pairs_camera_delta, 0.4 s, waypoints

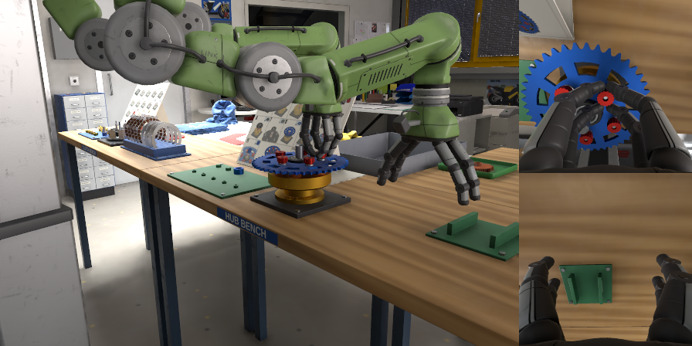R 300 27 761, 3 97 24, -60 -17 78, 126, tips 19 -81 143, 18 80 143, -18 81 143, -18 -81 143. L 151 -53 1027, 3 97 25, 64 17 -75, 0, tips 18 8 147, 18 -8 147, -18 -9 147, -18 9 147. Base. Camera 1183, -3 -97 -25

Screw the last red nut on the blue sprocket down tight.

R: position x=+0 y=+0 z=+0 thumb thumb_x=+0 thumb_y=-1 thumb_z=+0 index index_x=+0 index_y=+1 index_z=+0 middle middle_x=+0 middle_y=+0 middle_z=+0 ring ring_x=+0 ring_y=+0 ring_z=+0 | L: position x=+0 y=+0 z=+0 rotation rx=+0.0 ry=-2.6 rz=-0.5 grip=-1 thumb thumb_x=+0 thumb_y=-15 thumb_z=-6 index index_x=+0 index_y=+20 index_z=-9 middle middle_x=+0 middle_y=+19 middle_z=-9 ring ring_x=+0 ring_y=-19 ring_z=-8
